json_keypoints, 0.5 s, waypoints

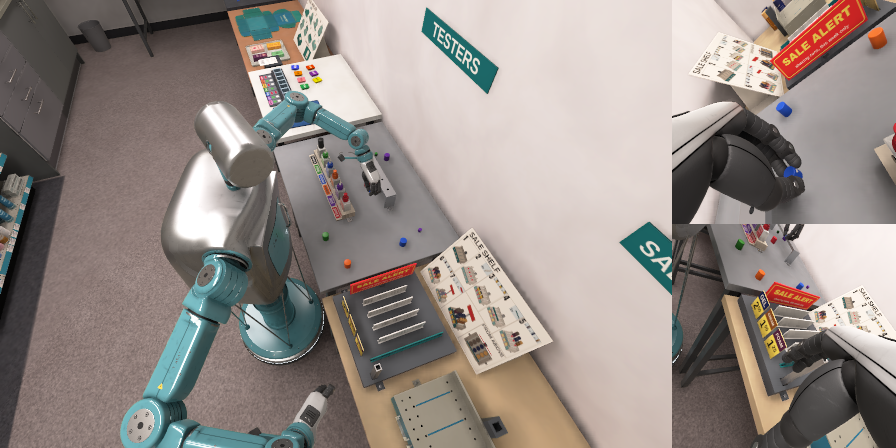R 280 -484 188, 0 0 -100, 51 86 0, 96, tips 15 -12 123, 24 105 124, 4 106 125. L 450 320 109, 4 -4 -100, -59 81 -6, 8, tips 15 -36 124, 24 -58 125, 6 -59 124. Base. Camera 355 -535 1114, -4 56 -83, 100 4 -2
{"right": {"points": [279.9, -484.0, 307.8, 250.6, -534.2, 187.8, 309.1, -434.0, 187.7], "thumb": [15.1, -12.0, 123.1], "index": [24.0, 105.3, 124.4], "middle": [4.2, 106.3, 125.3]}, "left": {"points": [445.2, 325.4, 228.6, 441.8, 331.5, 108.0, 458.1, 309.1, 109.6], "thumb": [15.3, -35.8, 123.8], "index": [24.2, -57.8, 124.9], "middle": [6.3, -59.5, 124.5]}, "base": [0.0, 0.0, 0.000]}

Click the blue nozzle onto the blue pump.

{"right": {"points": [280.0, -484.0, 308.0, 250.6, -534.0, 188.0, 309.3, -434.0, 188.0], "thumb": [15.0, -12.0, 123.1], "index": [23.2, 105.6, 124.3], "middle": [4.1, 106.3, 125.3]}, "left": {"points": [367.6, 402.7, 272.0, 366.1, 405.2, 151.6, 376.5, 388.1, 152.8], "thumb": [16.3, -41.9, 121.8], "index": [23.7, -55.6, 124.2], "middle": [6.4, -55.3, 123.0]}, "base": [0.1, -0.1, 0.000]}
